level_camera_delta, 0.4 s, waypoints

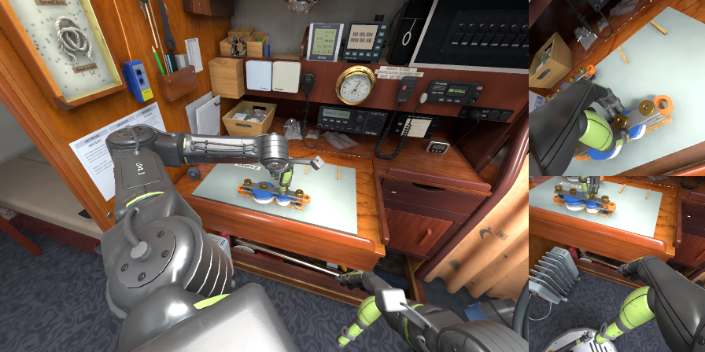R 155 464 165, -51 86 5, 29 12 95, 96, tips 15 -12 123, 21 106 124, 4 106 125, -13 107 122, -28 104 102. L 65 453 509, 0 100 0, -26 0 -97, 27, tips 15 -26 124, 24 -68 125, 6 -67 125, -10 -40 66, -21 -39 60. Base. Head 59 38. Camera 527, 0 62 78, 100 0 0

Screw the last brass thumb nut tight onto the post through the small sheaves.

R500500500500501500500 L501500501500438501492t500498500i500505500m500505500r500500500l500500500 B500500500
